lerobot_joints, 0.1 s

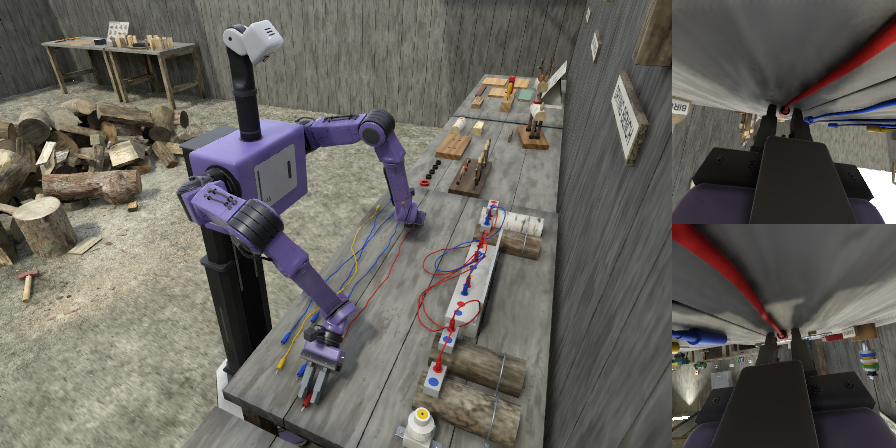R joints 107 24 22 99 -76 -91 10, 459 -395 18, 3 -79 -61, 100 4 0, 22. L joints 111 -5 -13 103 -64 -46 -4, 426 473 18, -3 79 -61, -100 -4 0, 22. Torso joints 787. Base. Camera 821 -894 883, -41 74 -53, 88 47 -2
{"right_j1.pos": 107.2, "right_j2.pos": 23.8, "right_j3.pos": 21.6, "right_j4.pos": 99.4, "right_j5.pos": -75.8, "right_j6.pos": -91.4, "right_j7.pos": 10.1, "right_grip.pos": 23, "left_j1.pos": 111.4, "left_j2.pos": -5.1, "left_j3.pos": -13.5, "left_j4.pos": 102.6, "left_j5.pos": -63.7, "left_j6.pos": -45.6, "left_j7.pos": -4.0, "left_grip.pos": 24, "t1.pos": 787.1, "forward.pos": 0.0, "left.pos": 0.0, "turn_left.pos": 0.0}

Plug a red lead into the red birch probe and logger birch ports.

{"right_j1.pos": 107.0, "right_j2.pos": 23.8, "right_j3.pos": 21.7, "right_j4.pos": 99.1, "right_j5.pos": -75.8, "right_j6.pos": -91.4, "right_j7.pos": 10.0, "right_grip.pos": 0, "left_j1.pos": 111.3, "left_j2.pos": -4.8, "left_j3.pos": -13.4, "left_j4.pos": 102.4, "left_j5.pos": -63.9, "left_j6.pos": -45.2, "left_j7.pos": -4.2, "left_grip.pos": 1, "t1.pos": 786.8, "forward.pos": 0.0, "left.pos": 0.0, "turn_left.pos": 0.0}
